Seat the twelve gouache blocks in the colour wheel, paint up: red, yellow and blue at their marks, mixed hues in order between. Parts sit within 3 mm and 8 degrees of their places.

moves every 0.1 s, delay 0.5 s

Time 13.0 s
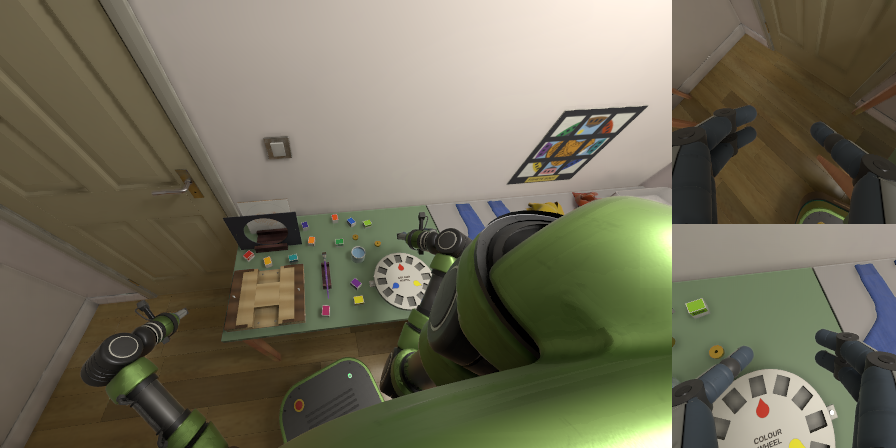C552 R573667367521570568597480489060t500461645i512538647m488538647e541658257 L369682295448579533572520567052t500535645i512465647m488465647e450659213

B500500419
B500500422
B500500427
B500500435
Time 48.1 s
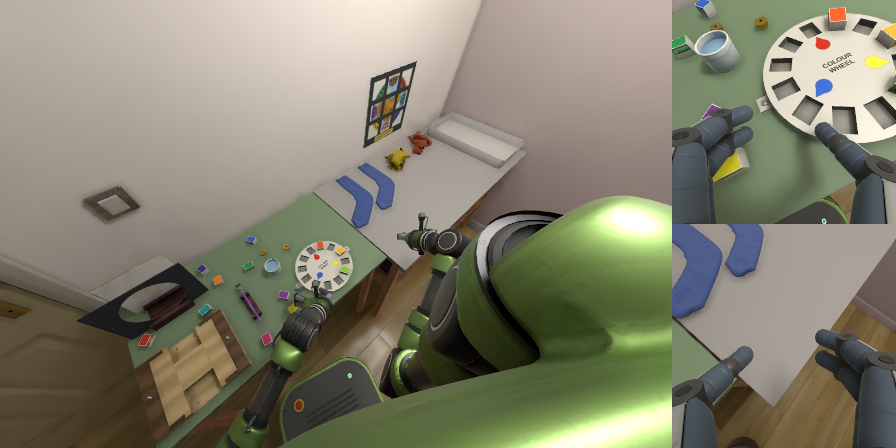C552 R573667366521570568598481489060t500461645i512538647m488538647e541658257 L474694320465569563593520530060t500539645i512462646m488462647e437657202

hold
hold
hold
L501508500t500492500i500508500m500509500
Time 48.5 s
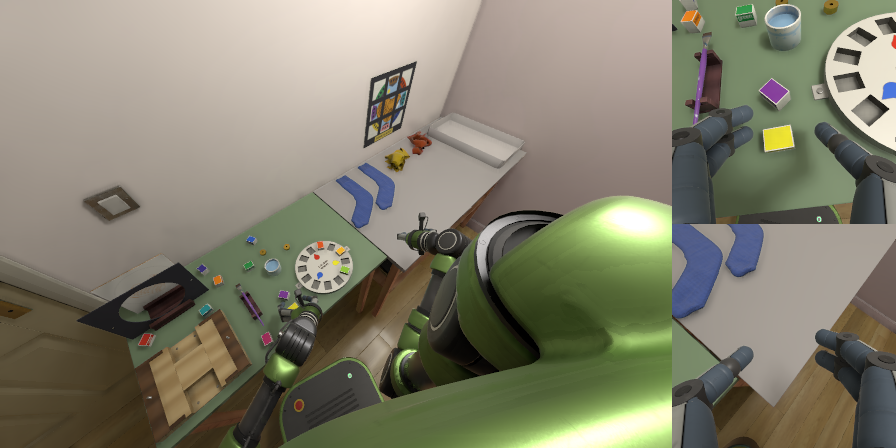C552 R573667366521570568598481489060t500461645i512538647m488538647e541658257 L464694312452571552584519552060t500539645i512462646m488462647e435656198

L501515500t500488500i500512500m500512500
L501518500t500488500i500512500m500512500
L501515499t500496500i500503500m500503500
L500510499t500496499i500503500m500504499
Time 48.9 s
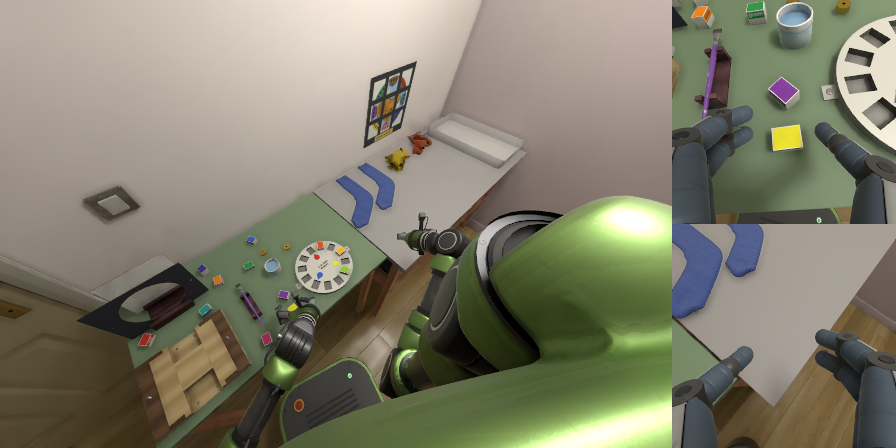C552 R573667366521570568598481489060t500461645i512538647m488538647e541658257 L463694312451571551583519553060t500539645i512462646m488462647e434656198

L500505499t500497500i500503500m500504500
Lt500495500i500504500m500505500
L500501499t500499500i500501500m500500501
Lt500497499i500502500m500503499
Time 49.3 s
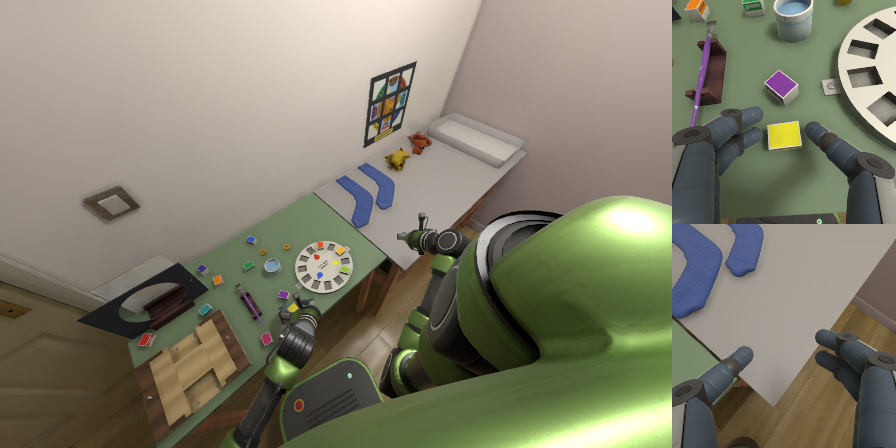C552 R573667366521570568598481489060t500461645i512538647m488538647e541658257 L463699312451571551583519553037t500528645i512473646m488473647e434656198

Lt500495499i500503500m500504499
hold
Li500503499m500505499
L500495499t500496499i500503499m500506499
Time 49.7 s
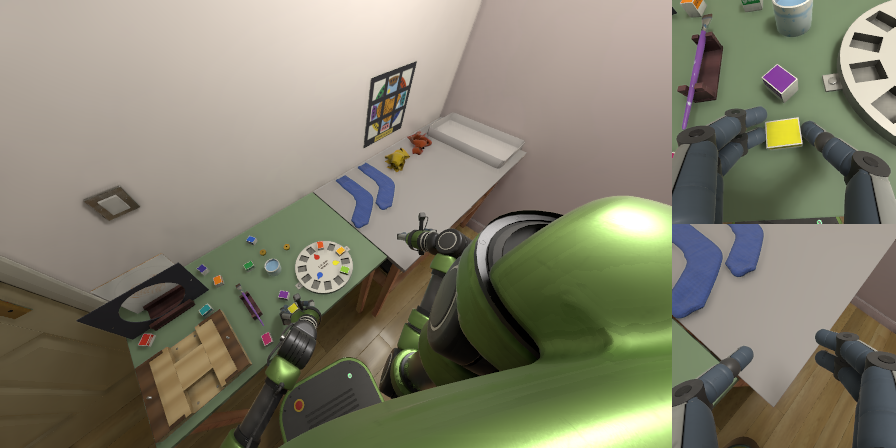C552 R573667366521570568598481489060t500461645i512538647m488538647e541658257 L463700312451570551583519553031t500524645i512476646m488476647e434656198

L500489499
L502479502500501500500
L506470506499502500500
L514468515500505500500
L524473524500508500500
L534483533500511500500
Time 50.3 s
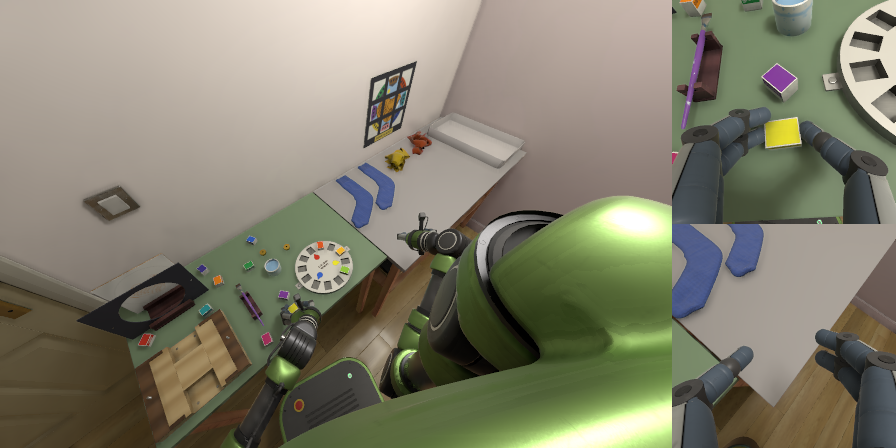C552 R573667366521570568598481489060t500461645i512538647m488538647e541658257 L463700312451571551583519553027t500523645i512480645m488477647e434656198

L540490540500513500500i500500501
L544496543500515500500t500497500
L545498545500515500500m500505499
L545499545500516500500i500499500
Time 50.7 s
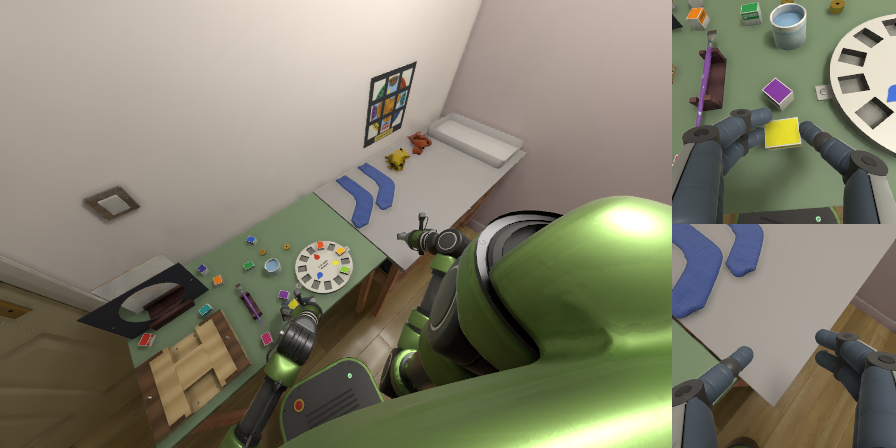C552 R573667367521570568598481489060t500461645i512538647m488538647e541658257 L466691315453571552584519550027t500522645i512481645m488477647e437657202

L545499545500515500500t500498499m500504499
L545499545500516500500t500499499i500498500m500503499
L545499545500515500500
L543499543500515499500t500499500
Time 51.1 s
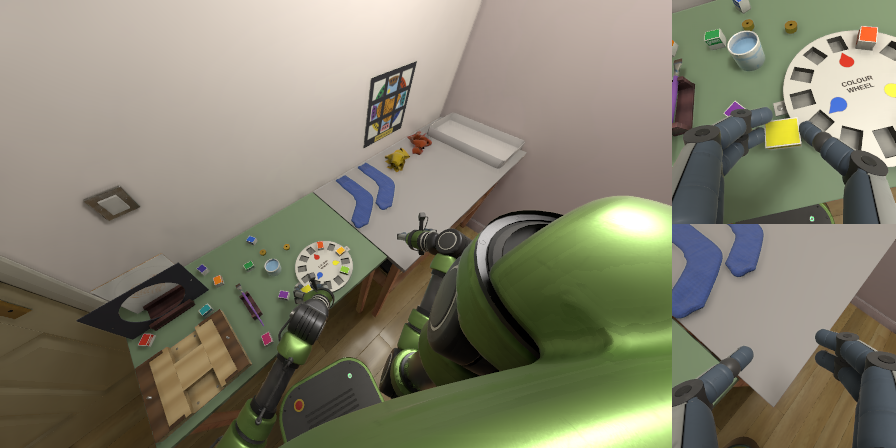C552 R573667366521570568598481489060t500461645i512538647m488538647e541658257 L479688327460571559591520537027t500523645i512480646m488477647e444659216

L540499540500514499500t500497500i500501500m500504499
L533501533500512499500t500495499i500502500m500505499
L525506524500509500500
L515512515500506500500
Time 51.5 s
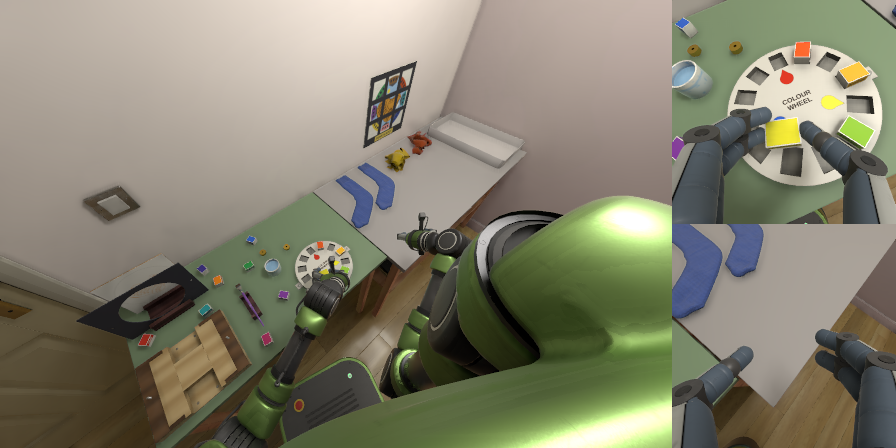C552 R573667366521571568598481489060t500461645i512538647m488538647e541658257 L494688343471571564596520521028t500523645i512479646m488477647e453657230

L508519507t500498499
L503519502i500499500m500504499
Lt500499500
L500505499i500498500
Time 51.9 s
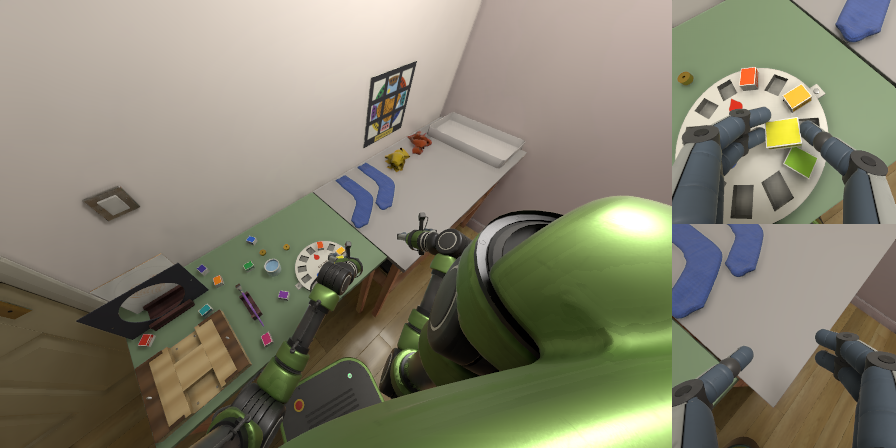C552 R573668366521571568598481489060t500461645i512538647m488538647e540658257 L507688356481571568598520507027t500523645i512480646m488477647e459654242

Li500499500
hold
hold
hold
